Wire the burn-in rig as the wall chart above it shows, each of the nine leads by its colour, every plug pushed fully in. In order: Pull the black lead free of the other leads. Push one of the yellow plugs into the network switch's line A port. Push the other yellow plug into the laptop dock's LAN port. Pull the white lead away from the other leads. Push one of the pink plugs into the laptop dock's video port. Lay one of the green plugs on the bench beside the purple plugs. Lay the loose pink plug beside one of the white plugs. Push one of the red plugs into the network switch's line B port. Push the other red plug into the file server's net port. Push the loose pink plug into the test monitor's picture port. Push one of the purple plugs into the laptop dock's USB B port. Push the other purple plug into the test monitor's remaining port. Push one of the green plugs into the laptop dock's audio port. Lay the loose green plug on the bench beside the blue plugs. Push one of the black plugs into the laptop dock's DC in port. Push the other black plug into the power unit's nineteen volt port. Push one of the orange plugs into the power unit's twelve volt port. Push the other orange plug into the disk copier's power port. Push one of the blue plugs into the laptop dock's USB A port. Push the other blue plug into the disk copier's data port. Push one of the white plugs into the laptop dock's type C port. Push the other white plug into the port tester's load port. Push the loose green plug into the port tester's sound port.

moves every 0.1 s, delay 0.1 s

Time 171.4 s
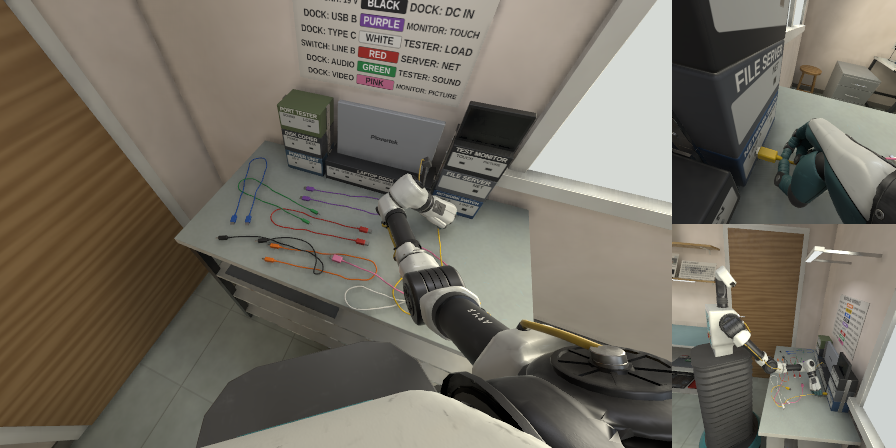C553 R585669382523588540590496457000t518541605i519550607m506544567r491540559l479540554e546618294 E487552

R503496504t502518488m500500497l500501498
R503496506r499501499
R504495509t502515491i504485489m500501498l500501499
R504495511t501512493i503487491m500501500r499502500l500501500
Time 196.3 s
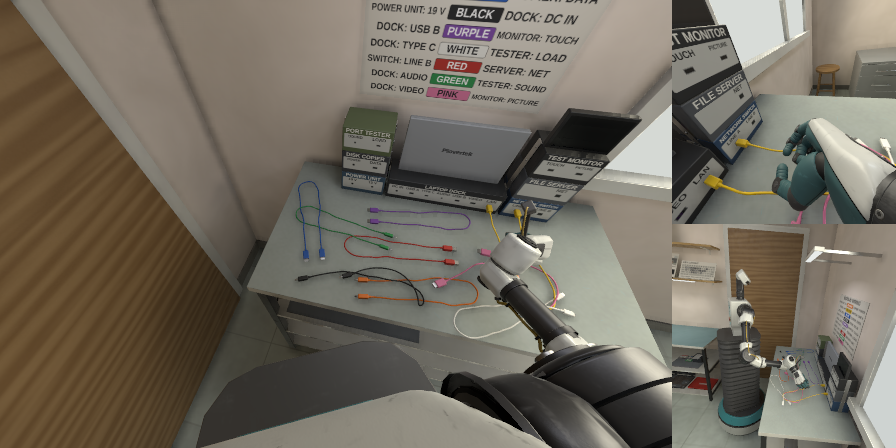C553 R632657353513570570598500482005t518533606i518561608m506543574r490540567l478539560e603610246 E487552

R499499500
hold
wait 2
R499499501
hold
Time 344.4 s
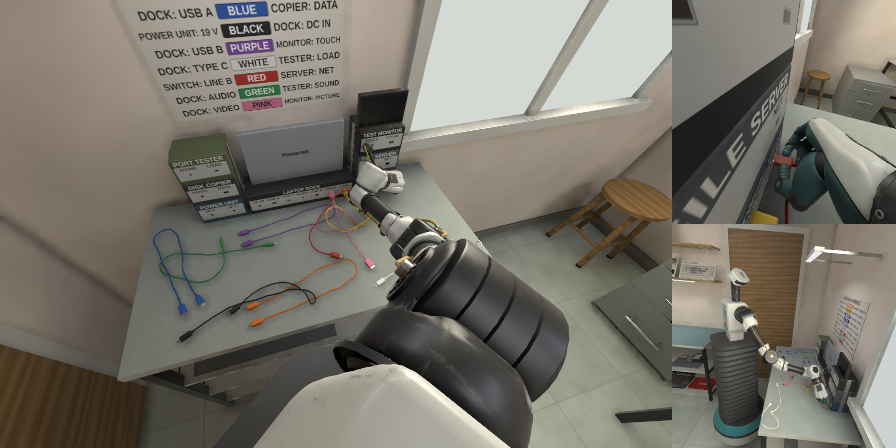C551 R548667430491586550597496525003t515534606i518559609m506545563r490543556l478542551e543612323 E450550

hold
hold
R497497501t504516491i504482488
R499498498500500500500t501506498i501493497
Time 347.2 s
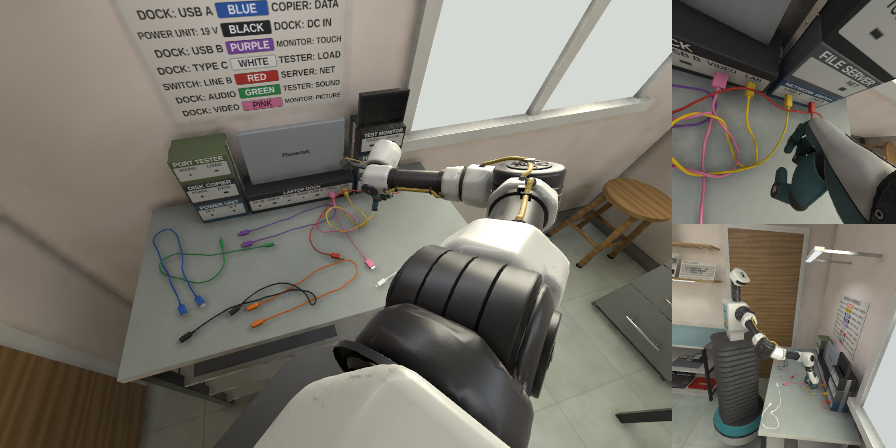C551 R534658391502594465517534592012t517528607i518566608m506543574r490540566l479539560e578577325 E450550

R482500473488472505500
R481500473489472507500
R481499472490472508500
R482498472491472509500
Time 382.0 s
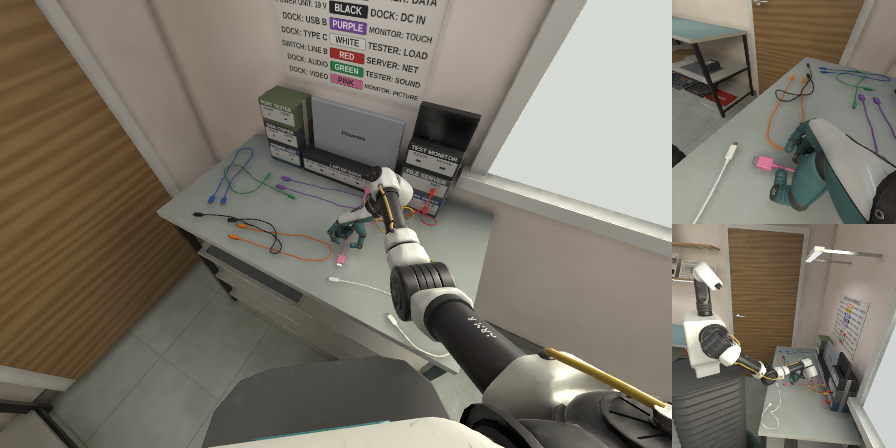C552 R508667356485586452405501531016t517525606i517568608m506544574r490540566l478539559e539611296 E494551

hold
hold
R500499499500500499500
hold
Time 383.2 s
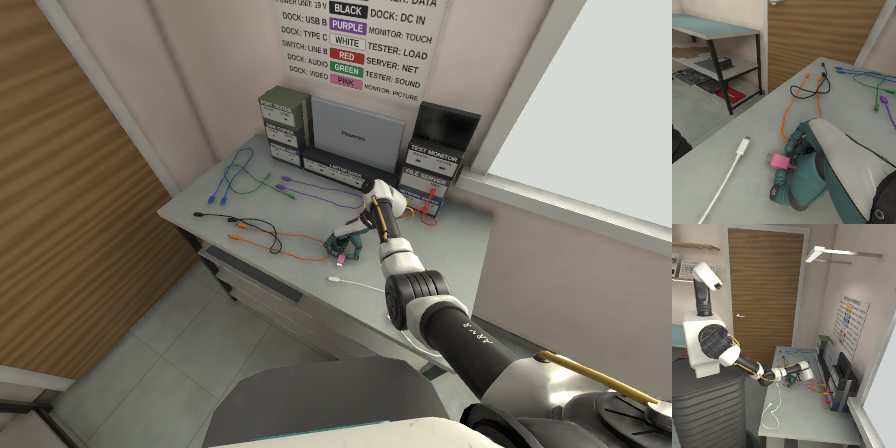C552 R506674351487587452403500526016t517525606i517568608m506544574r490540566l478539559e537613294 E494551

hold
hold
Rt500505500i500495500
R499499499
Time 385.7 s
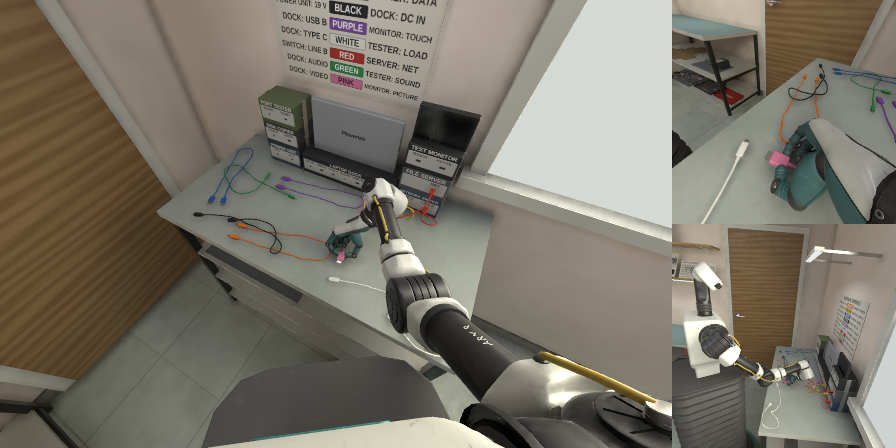C552 R506671351486587452404500529007t519531607i518561609m507545563r490543556l478542551e537614293 E494551

R504480501499516497500
R507476501499521497500
R509474501498524497500
R512474503498525496500
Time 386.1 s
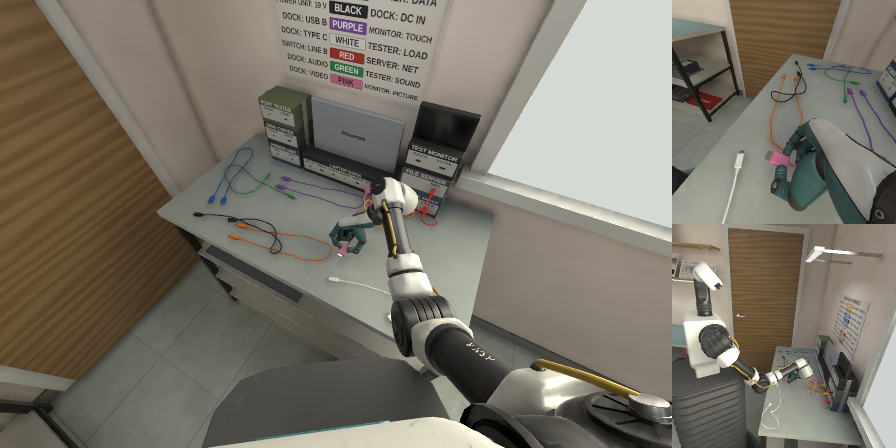C552 R508663352478587456415505552007t519531607i518561609m507545563r490543556l478542551e540621285 E494551

R513477505499525496500
R514479505499525497500
R515480504499525497500t500521487
R517480505499525497500
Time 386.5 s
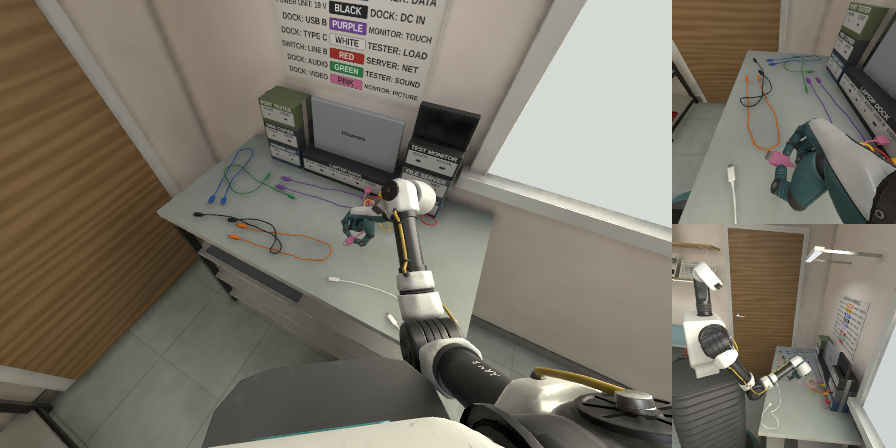C552 R514653355467587465440510579007t519531607i518561609m507545563r490543556l478542551e543626277 E494551

R517481505500525497500
R518482506500525497500
R518482506500526497500
R518483506500526497500
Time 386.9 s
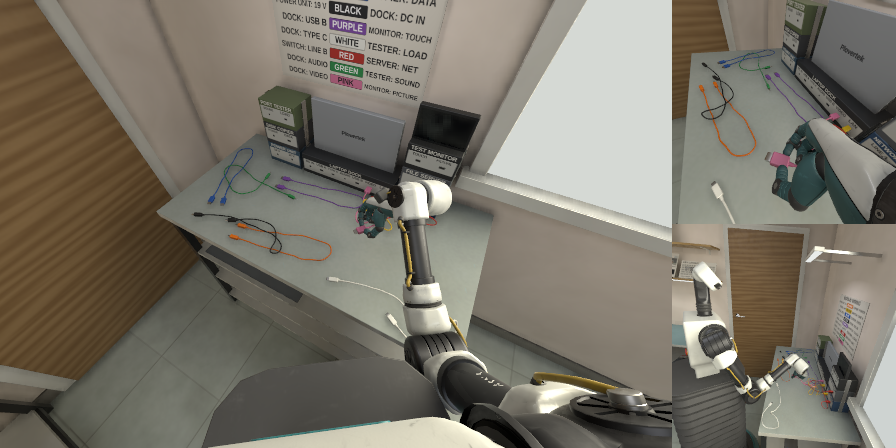C552 R521646358460589478474512596007t517531607i518562609m507545563r490543556l478542551e545629271 E494551

R518484506500525497500
R519484506500525498500
R519484506501525498500
R519484506501525498500
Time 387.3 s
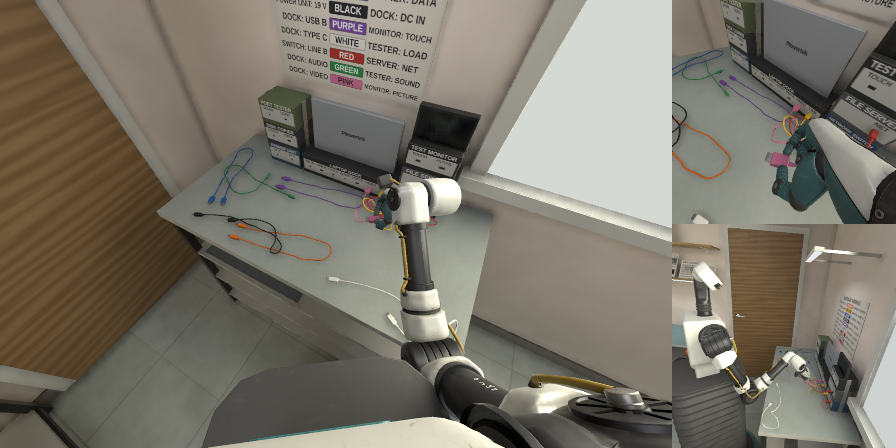C552 R530640361457590494511512599007t517531607i518562609m507545563r490543556l478542551e543630269 E494551

R519485506501525498500
R519485507501525498500
R520485507501526498500
R519485507501526498500
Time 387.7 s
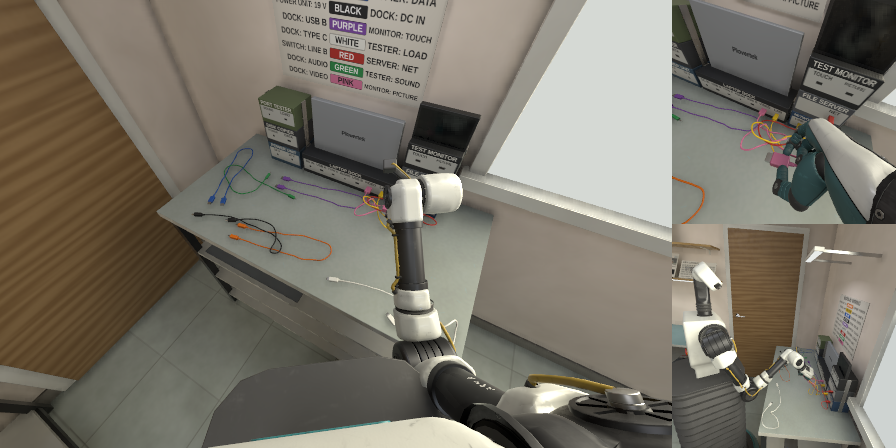C552 R538634365460591511547510588007t517531607i518562609m507545563r490543556l478542551e540629269 E494551

R519485507501526498500t502520488i505478485
R519486507501525497500
R519487507501525497500
R518488508502525498500
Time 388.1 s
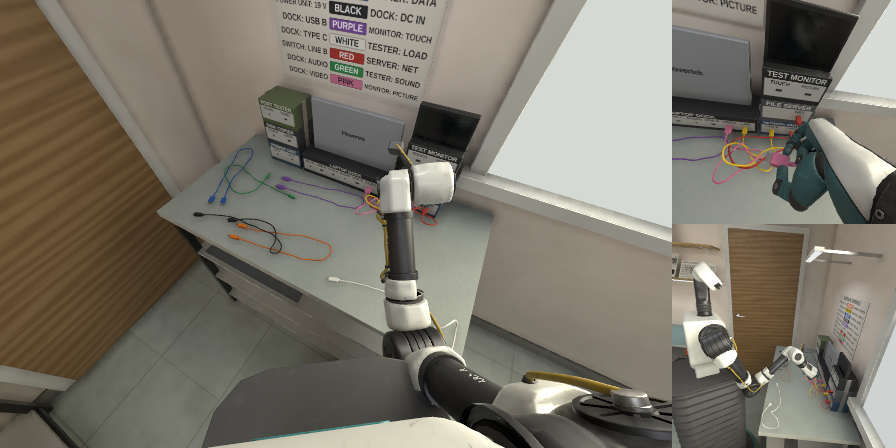C552 R547628369470592526576507564007t516531607i518562609m507545563r490543556l478542551e535627273 E494551

R518488508502525498500
R518489508502526498500
R518489509502526497500
R517492510502525497500
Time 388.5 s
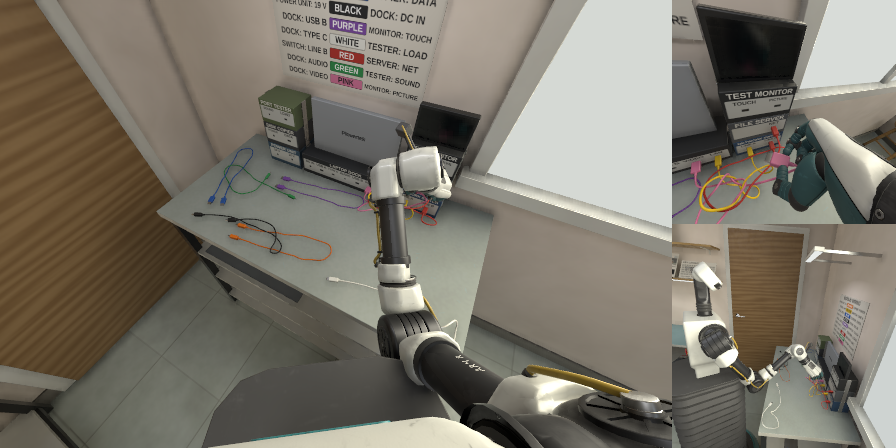C552 R556624374484591537595504532007t516531607i518562609m507545563r490543556l478542551e533624279 E494551

R517493511502525497500
R517494511503525497500
R517495512503525497500
R515499513503525497500
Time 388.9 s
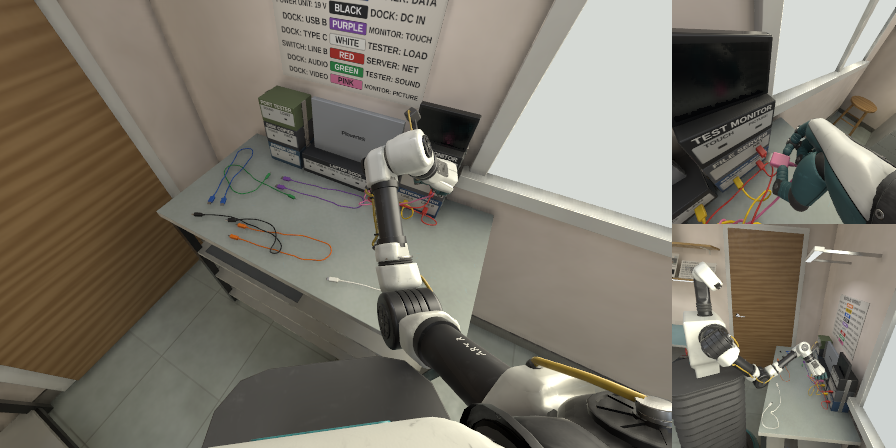C552 R563622378500590543600500500007t517531607i518562609m507545563r490543556l478542551e533618287 E494551

R513502514503524498500
R510503512503520498500
R508503509502516498500
R505503506502512498500
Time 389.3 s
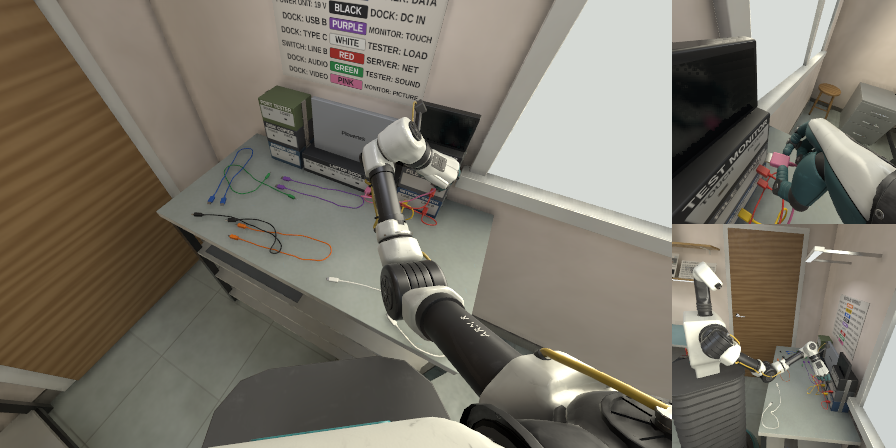C552 R571624385520588543593497464007t516531607i518562609m507545563r490543556l478542551e534610297 E494551

R503501503502507499500
R501499500501503500500
R500498499500501500500
hold
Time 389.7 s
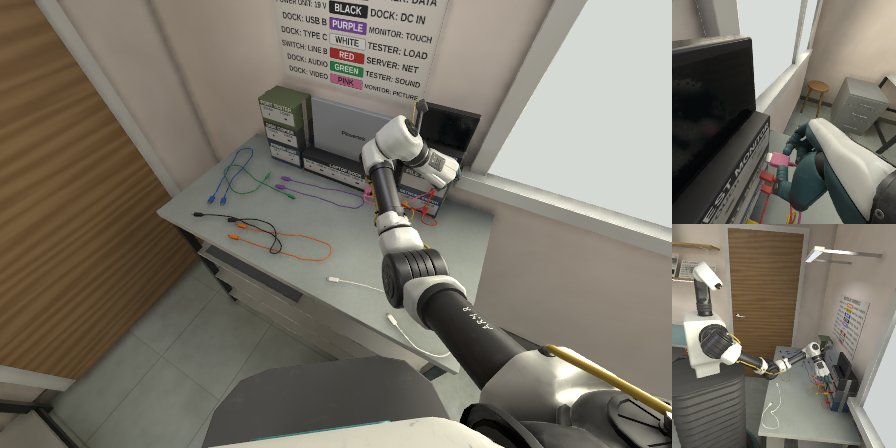C552 R572625386525587542589496455007t516531607i518562609m507545563r490543556l478542551e535606300 E494551

R499498499
hold
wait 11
R501498501500502500500
R503498503501504499500
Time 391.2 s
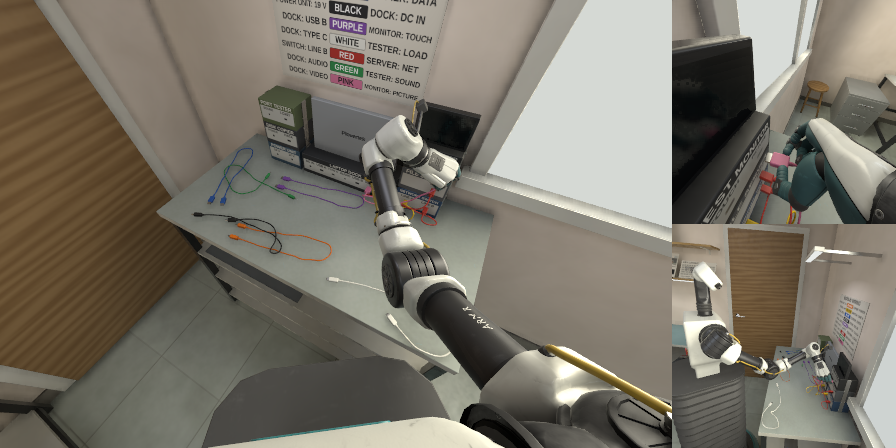C552 R572625386525587542589496455007t516531607i518562609m507545563r490543556l478542551e535606300 E494551

R503498504
R502499504
R502498504
R501497503
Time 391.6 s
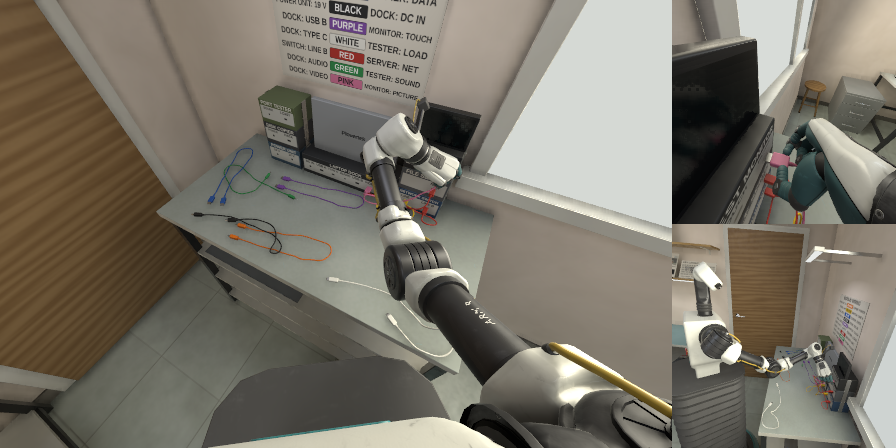C552 R574625388527587542587496452007t516531607i518562609m507545563r490543556l478542551e535603303 E494551

R500498502
R500498501
hold
hold
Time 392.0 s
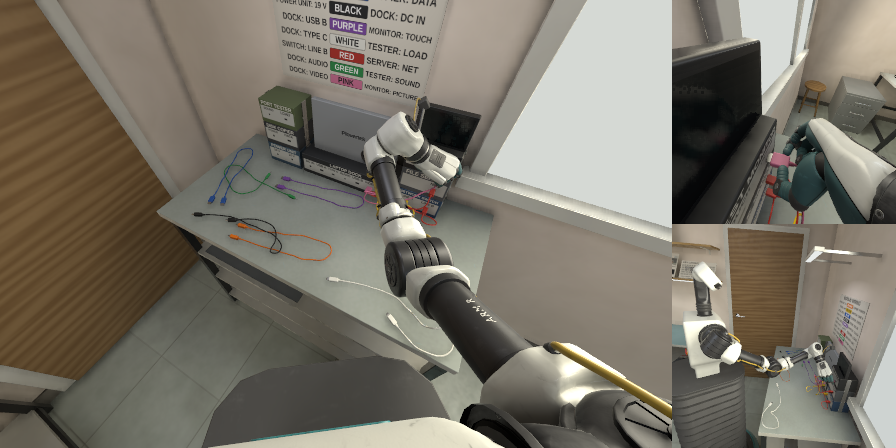C552 R574625389527587542587496451007t516531607i518562609m507545563r490543556l478542551e536602304 E494551

hold
hold
hold
hold
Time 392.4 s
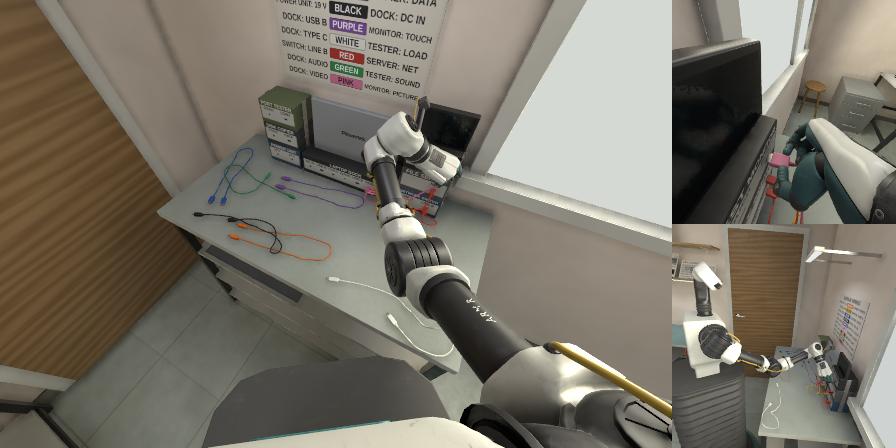C552 R574625389527587542587496451007t516531607i518562609m507545563r490543556l478542551e536602304 E494551

hold
hold
hold
hold
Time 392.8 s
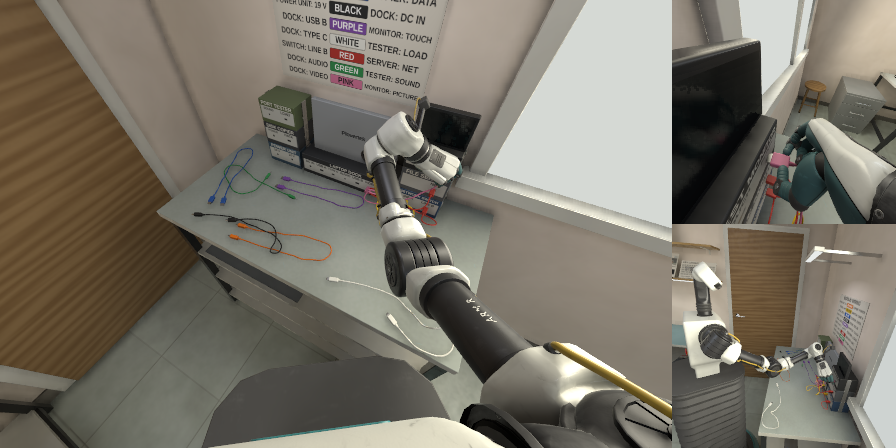C552 R574625389527587542587496451007t516531607i518562609m507545563r490543556l478542551e536602304 E494551

R499498500500500500500
hold
hold
hold
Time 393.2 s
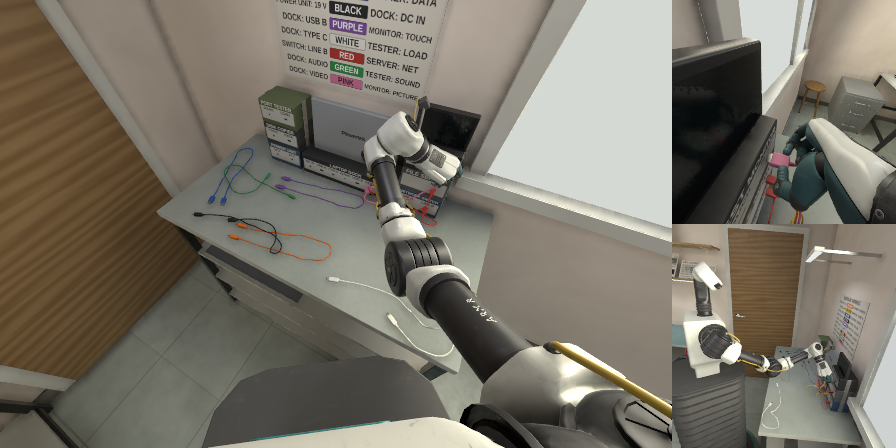C552 R574625389527587542587496451007t516531607i518562609m507545563r490543556l478542551e536602304 E494551

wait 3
R500498502
R501497505
R503496507
R505497508
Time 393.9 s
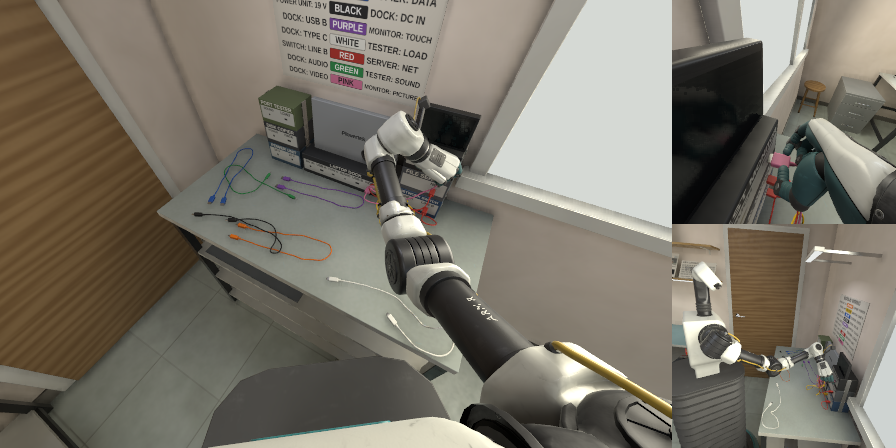C552 R575624390528587541587496451007t515532606i518562609m507545563r490543556l478542551e536601305 E494551

R505498510t504519489i505477483
R505498511
hold
hold
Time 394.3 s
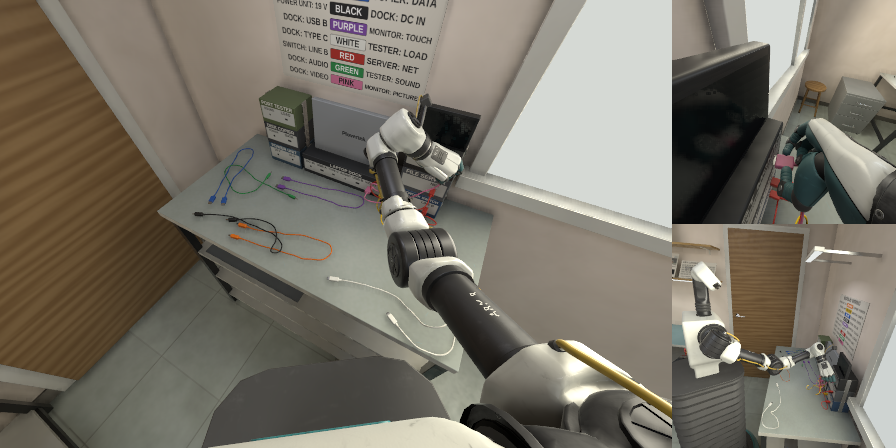C551 R576624393527587541587496451006t511532606i518562609m507545563r490543556l478542551e537599307 E494551

Rt509519490
hold
hold
hold
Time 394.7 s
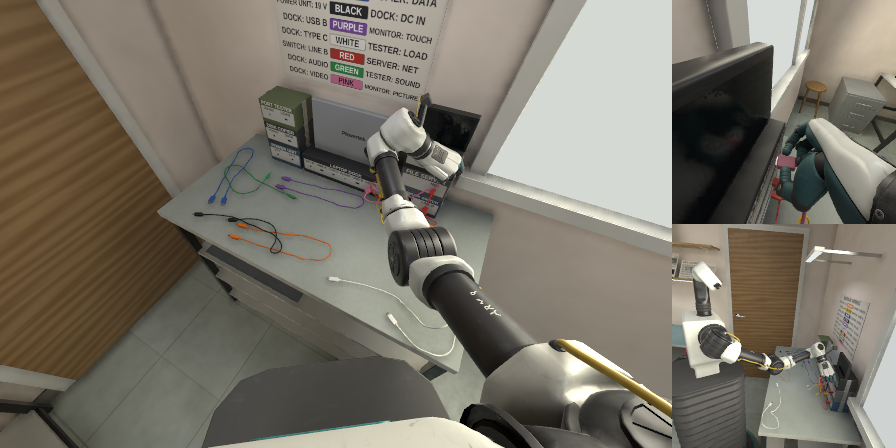C552 R576624393527587541587496451007t512532606i519562609m507545563r490543556l478542551e537598307 E494551

hold
hold
hold
Rt507520489i504478485
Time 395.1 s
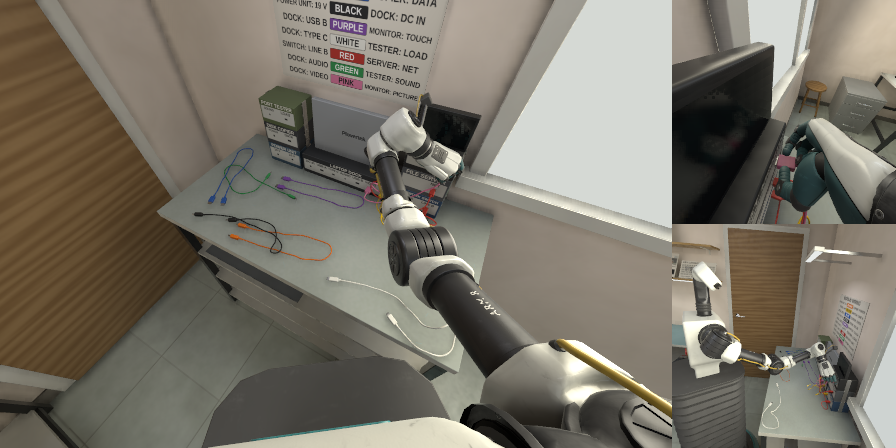C552 R576624393527587542587496451007t513532606i519561609m507545563r490543556l478542551e537598307 E494551

hold
R501498501t504512495i502487493
R499498498t500501500i500498500
R498498497t500498500i500502500
Rt500496501i500504500
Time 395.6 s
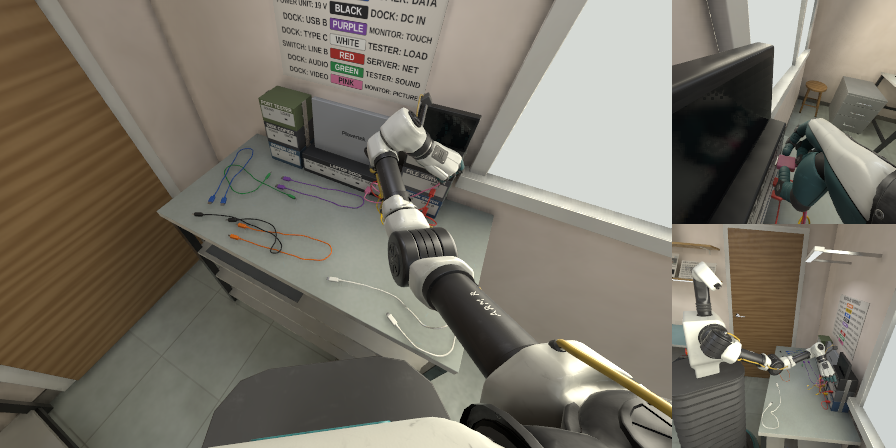C552 R576624393527587542587496451007t513531607i519561609m507545563r490543556l478542551e537598307 E494551

R497499495t500496501
R493502490t500498500
R491504487t502500499i499501499m500499505r500498504l501498502
R492504487t503501499m500499506r500499503l501497503
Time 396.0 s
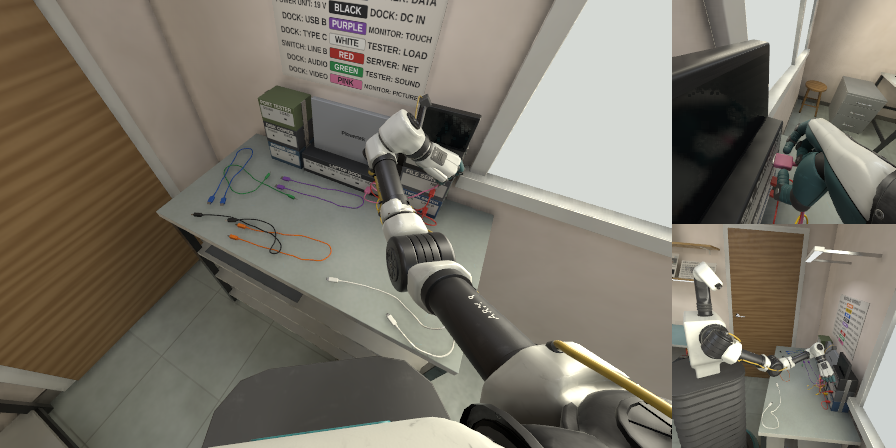C552 R575625390527587542587496451013t513527608i519565609m507545563r490543556l478542551e536601304 E494551

R494502491m500500506r500498506l500498505
R496500495t502500500m500500506r500499505
Rr500499505l500500503
Rm500499504r500499503
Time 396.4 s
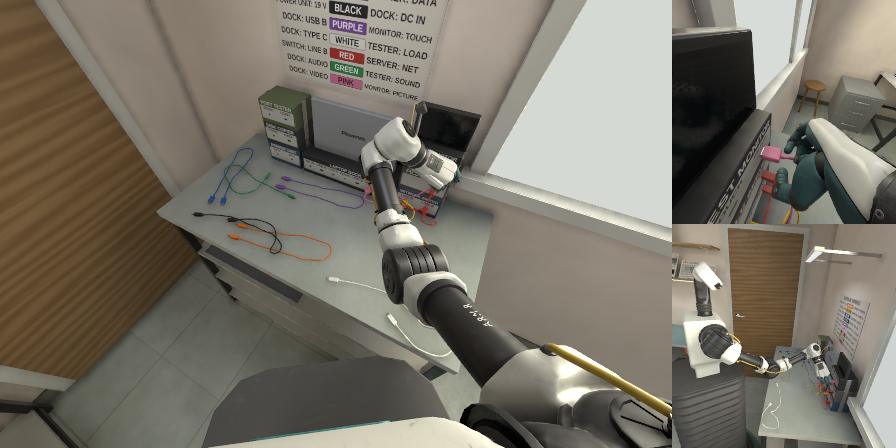C552 R573627387527587542587496452012t516528607i518566608m507544570r490541562l478539556e535604302 E494551

Rt501505500i500495500r500500503l501500503
hold
Ri501495500r500500501
Ri501495500
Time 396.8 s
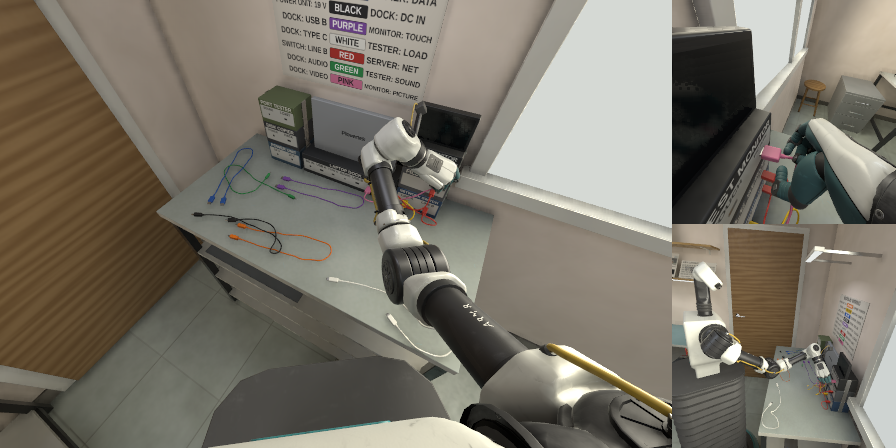C552 R573627387527587542587496451006t517531607i518562608m507543574r490540566l479539559e535604301 E494551

Rt500501500i501495500
Rt500502500i500495500
Rt500503500
Rt500502498i500496498
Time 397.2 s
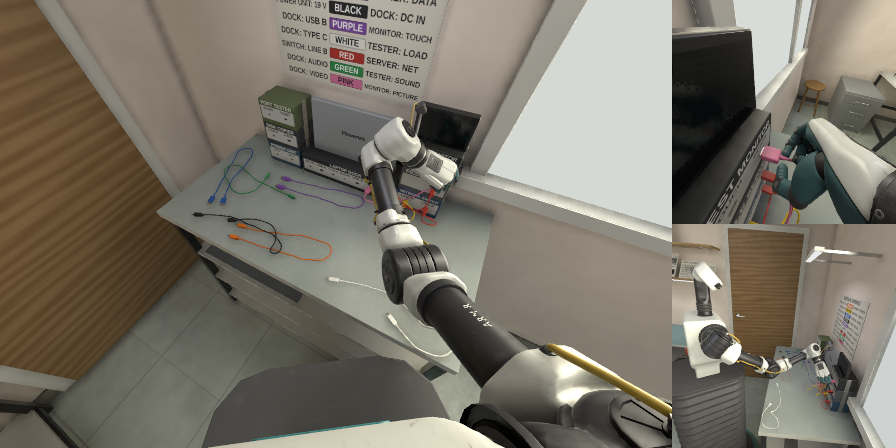C552 R573627387527587542587496451002t517533607i519557608m507543574r490540566l479539559e535604302 E494551

Rt501511493i502489493m500500498r500500497l500500498
Rt502519488i504482487m500500497
Rt503519488i504482487m500500497r500500497l501500497
Rt503518490i504483489m500500497r500500497
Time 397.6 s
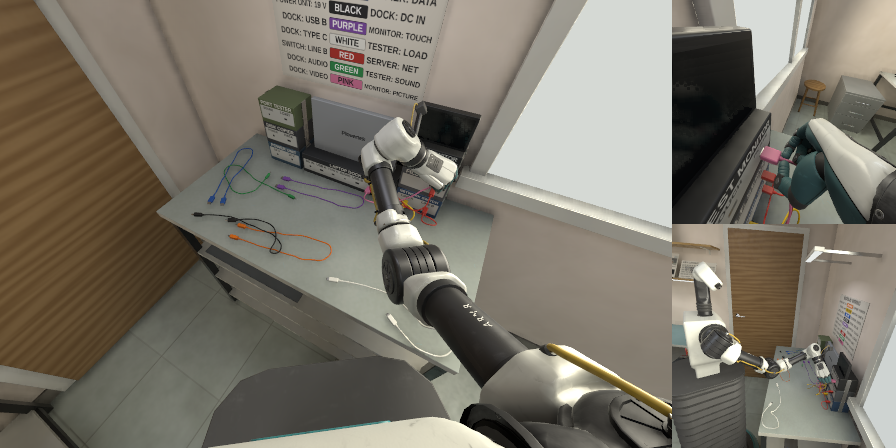C552 R573627387527587542587496451000t518538604i519553606m507543572r490540564l479539558e535604301 E494551

Rm500500497r500500497l501501497
Rm500500497r500500497
Rt502513493i503487492m500500497r500500497l500500498
Rt501509496i502491495m500500497l500500498
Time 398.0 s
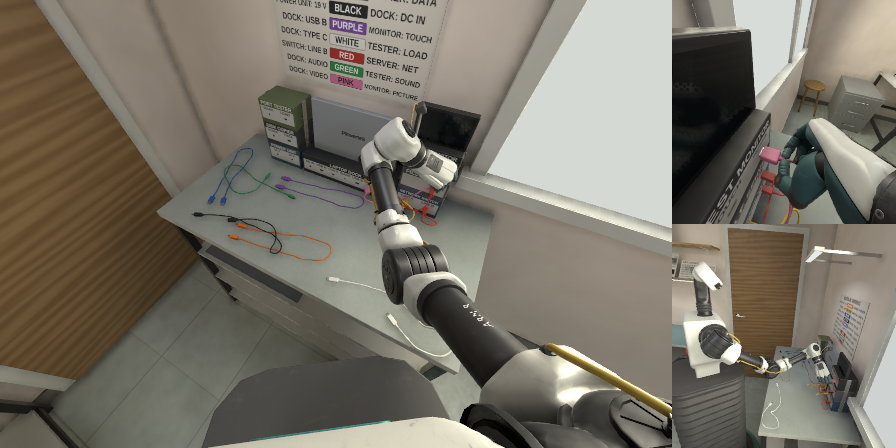C552 R573627387527587542587496451000t518538605i519552607m507543568r490540561l479540555e535604302 E494551

Rt501508497i502492496m500500497r500501497l500500498
R500498499t501508496i502491495m500500497l500501498
R501498499t501509496m500501498
R502498501r499501499l500501499
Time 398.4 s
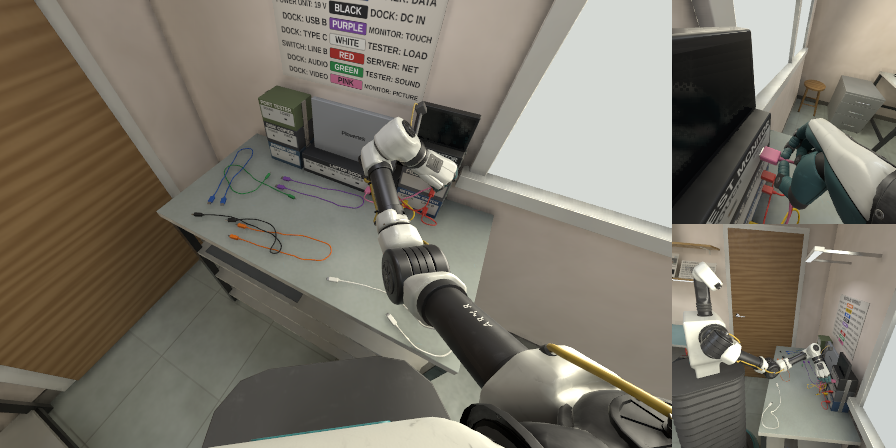C552 R573626387527587542587496451000t517538606i519552608m507543565r491541557l479540552e535604302 E494551

R503498503t502511494i503489493m500501499l500501499
R503498505500500500500t502513493i503487492r499501499
R504497506t503515491i504485490r500502499
R504497507t503517490i504483489
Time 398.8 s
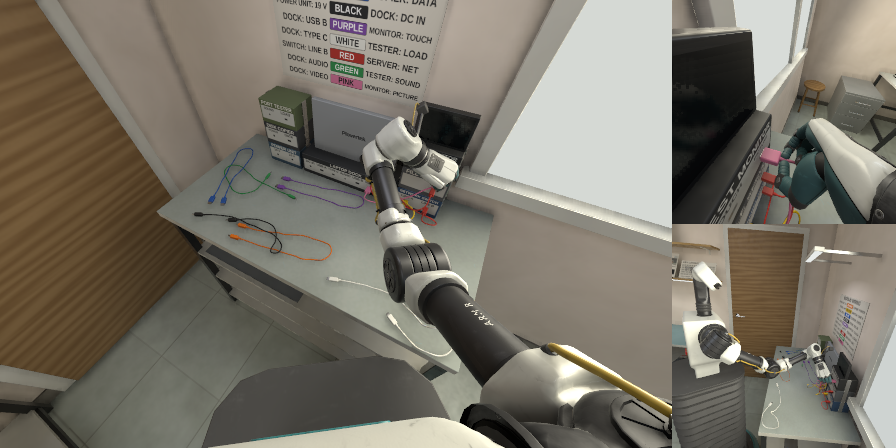C552 R574627388528587541587496451000t517538605i519552607m507545563r490542556l478541551e536604303 E494551

R505497508t503519488i504482487
Rt503520488i504481487
hold
hold
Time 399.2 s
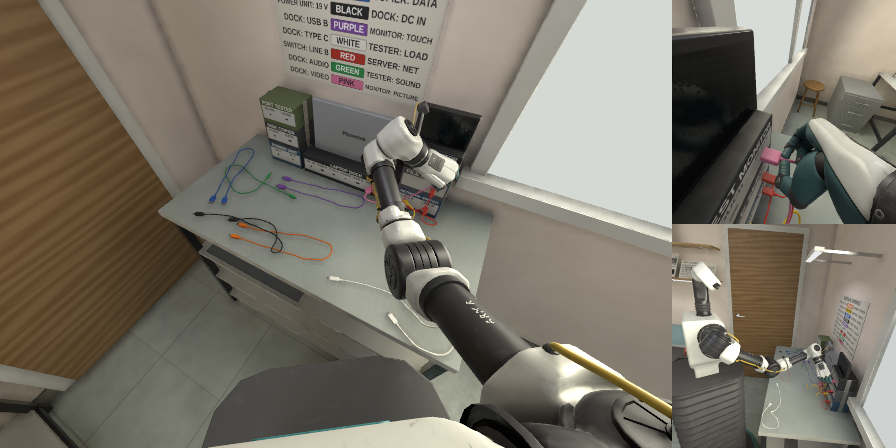C551 R575627389528587541587495451000t517539605i519552607m507545563r490543556l478542551e537603304 E494551

hold
R501498503500500500500t504517489i504483488l500500501
R498498499t503509495i502492494m500499504r500498504l500500503
R497499498t501498500i499505499m500498508r500496505l501498507
Rt501493502i499510501m499499506r500498508l500498505
R497497498t501492502i499510501m499500503
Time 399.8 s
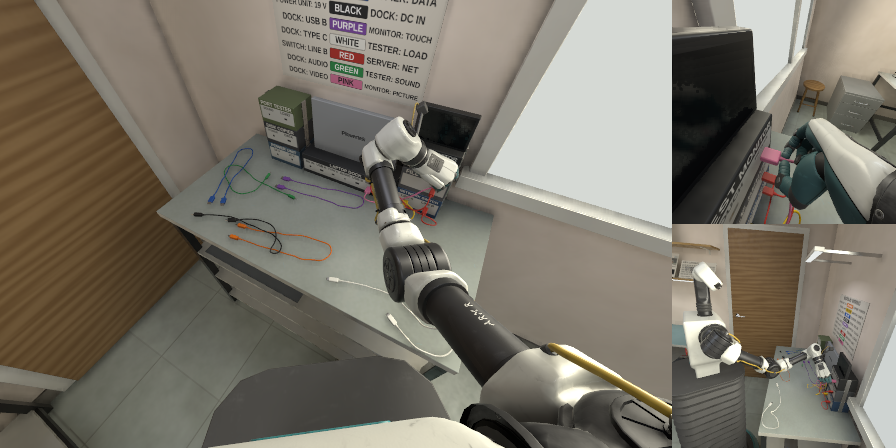C552 R573627387528587541587496451000t517538605i519554607m507543567r490541559l478541554e535604302 E494551

R497495497t501493502i499507501m500500502l500500502
R497491497t500496501i499502500m500499503r500500502
R498487497t499500500m500501504l501500502
R497482495i500499500m500500502
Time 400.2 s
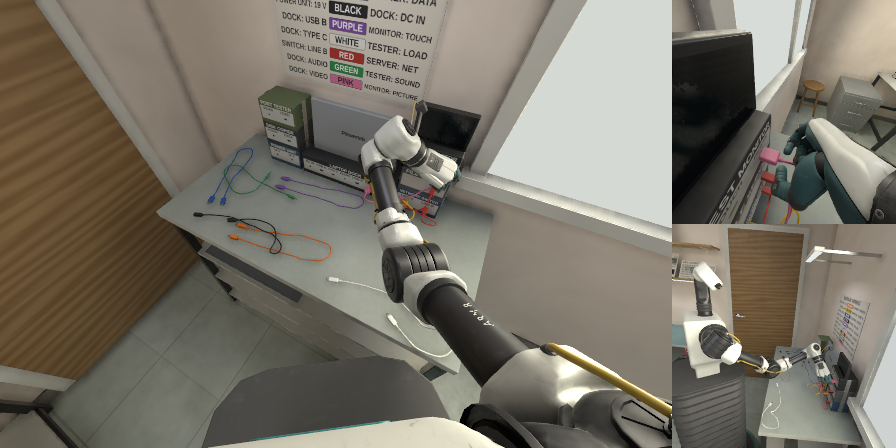C552 R573625387528587541587495451008t518530607i518564608m506542571r490540565l478540558e535604302 E494551

R495479492t500497500i500503500m500501501
R492480487500496501500m500501501
R490482481499491501500t500497500
R488484474499485502500
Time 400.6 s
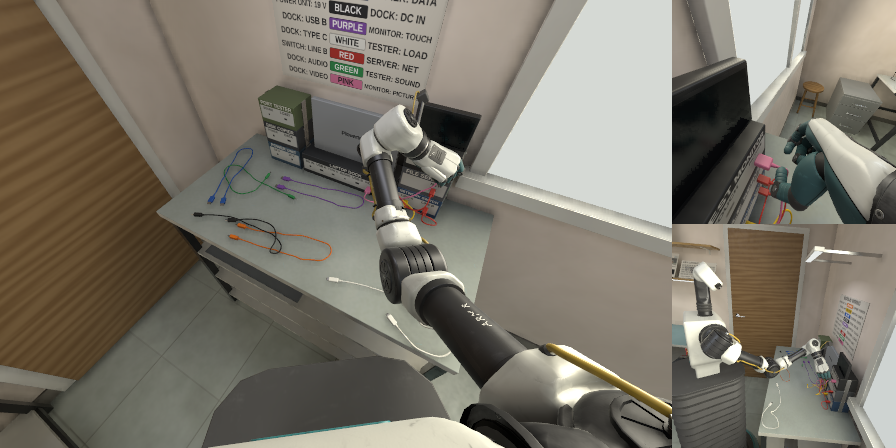C552 R571618384526587542588496453012t517528607i518566608m506543574r490540566l479539559e533605301 E494551

R488485470500480502500
R492490472500476502500
R496494479500474502500
R500497485501473502500
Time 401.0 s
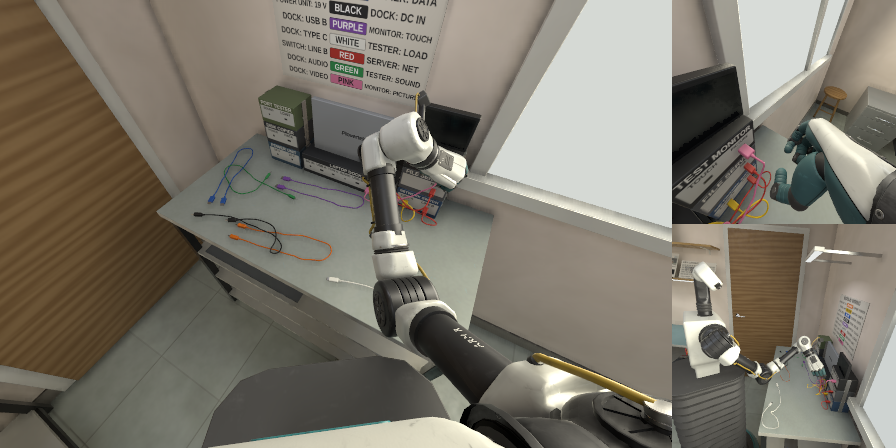C552 R566613374514588546597498474014t517527607i518567608m506544574r490540566l479539559e531616290 E494551

R502499489501473501500
R502500491501473501500
R502500492501475501500
R501499492501478500500
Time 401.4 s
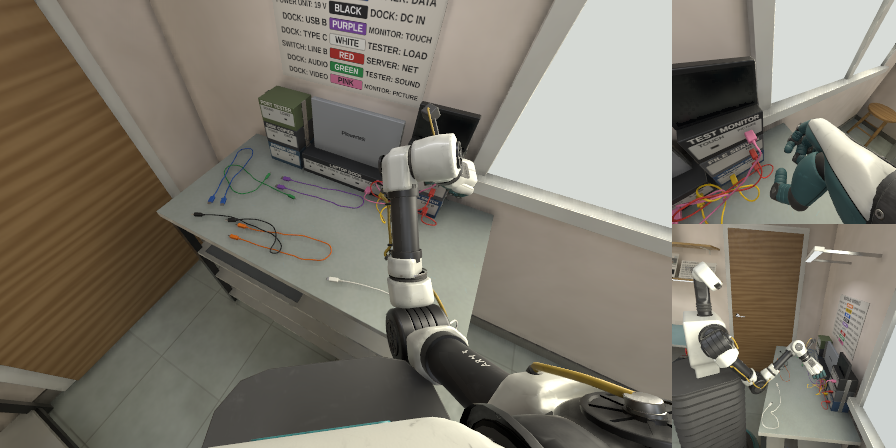C552 R566613369490588547598501519014t517527607i518567608m506544574r490540566l479539559e538623281 E494551

R501499493501482499500
R500499495501487499500
R499499497501491500500
R499498498
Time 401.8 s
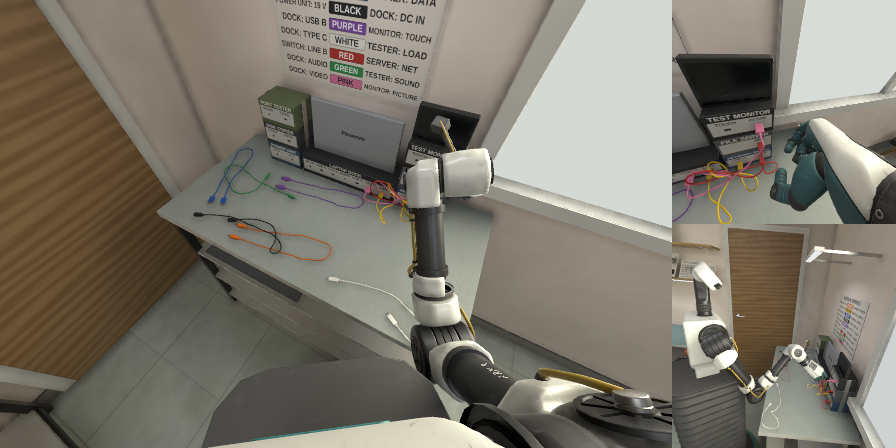C552 R566613366478587544590500544014t517527607i518567608m506544574r490540566l479539559e548627275 E494551

R499498499500498500500
R499498499
hold
hold
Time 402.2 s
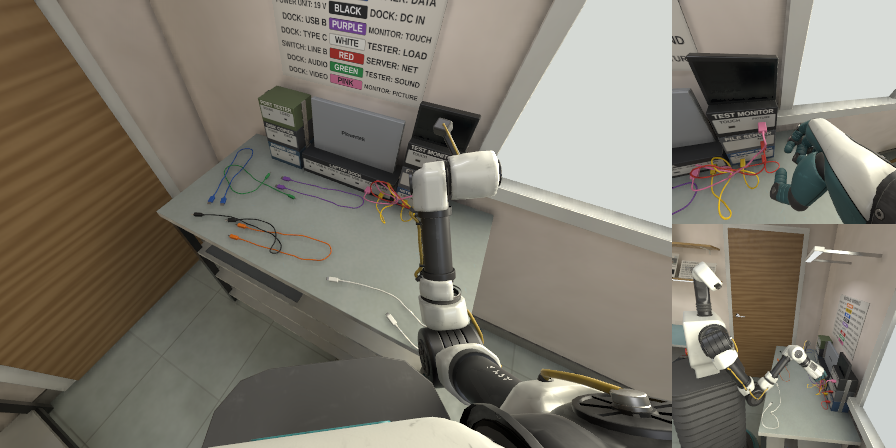C552 R566613366476587543587500549014t517527607i518567608m506544574r490540566l479539559e551627275 E494551

hold
B501502500
B505507500
B511516500
B516525500
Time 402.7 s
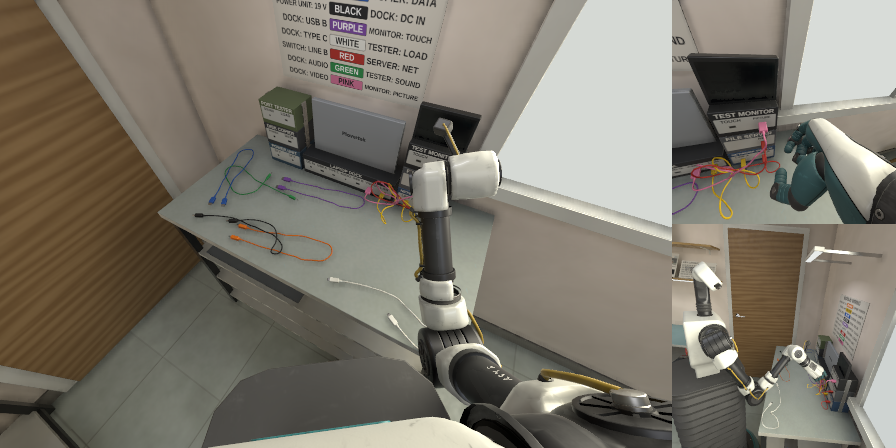C551 R565613366475587543587500549014t517527607i518567608m506544574r490540566l479539559e550627275 E494551

B522534500
B527541499
B531547499
R500500501 B535553500
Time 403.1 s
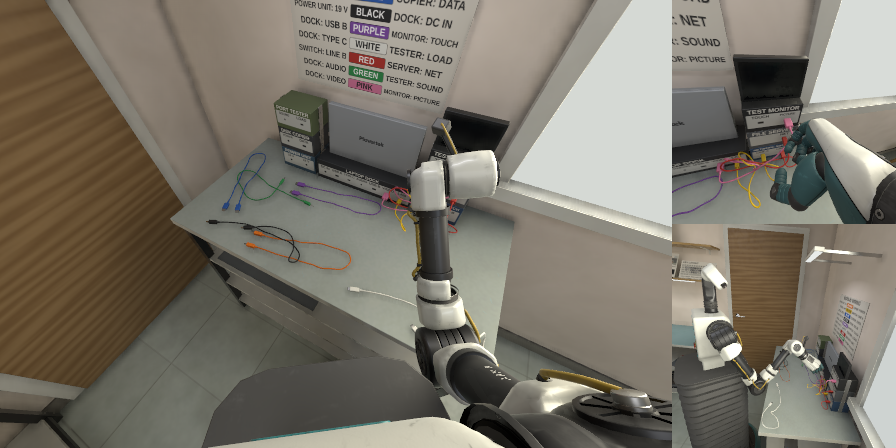C552 R565613366476587543587500549014t517527607i518567608m506544574r490540566l479539559e552627274 E494551

B536555500
B537556499
B538557499
B537556500
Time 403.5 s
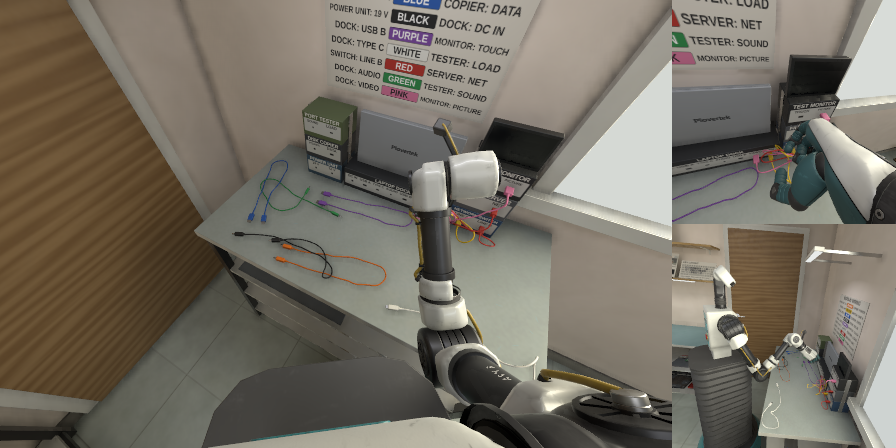C552 R566613366476587543587500549014t517527607i518567608m506544574r490540566l479539559e554627273 E494551

B535553500
B531548500
B528543499
B523536499
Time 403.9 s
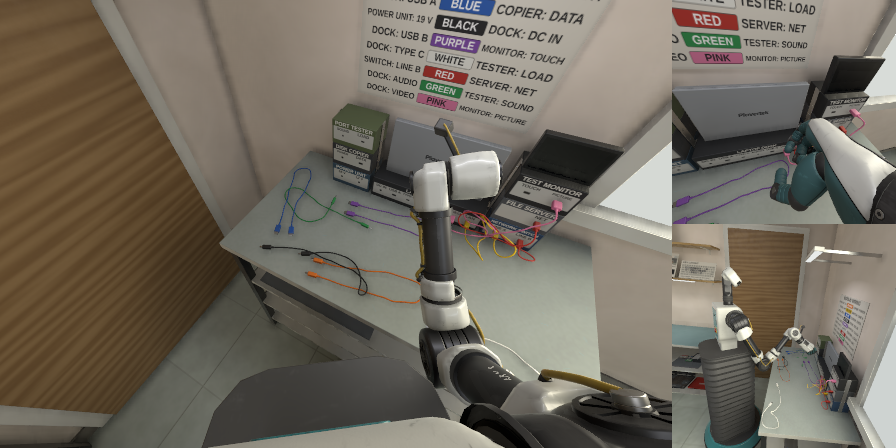C552 R567614365476587543587500549014t517527607i518567608m506544574r490540566l479539559e555627273 E494551

B518527500
B513519500
B507510500
hold
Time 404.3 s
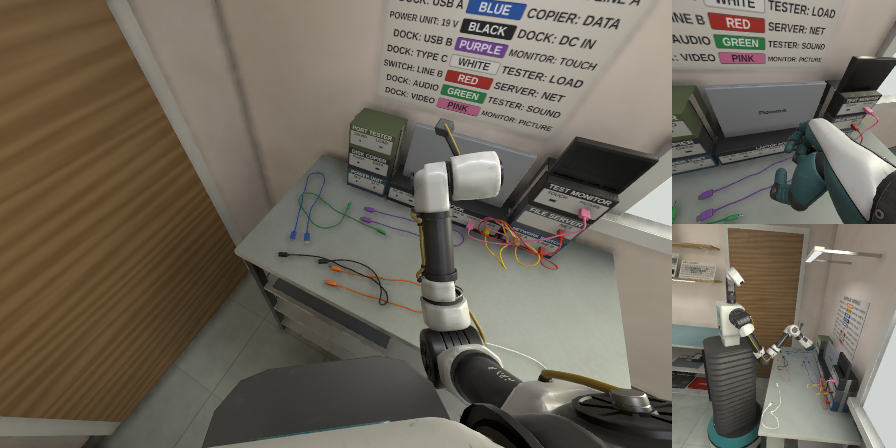C552 R567613365476587543587500549014t517527607i518567608m506544574r490540566l479539559e553627274 E494551

hold
hold
hold
hold
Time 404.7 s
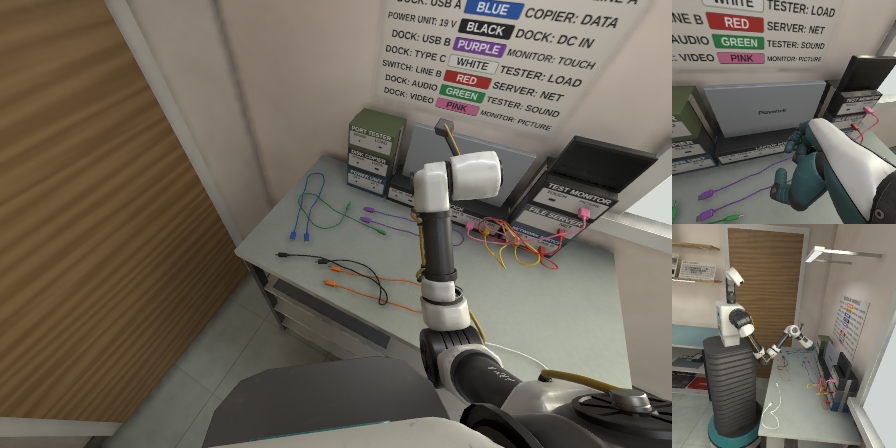C552 R566614366476587543587500549014t517527607i518567608m506544574r490540566l479539559e551627274 E494551

hold
hold
hold
R499499499
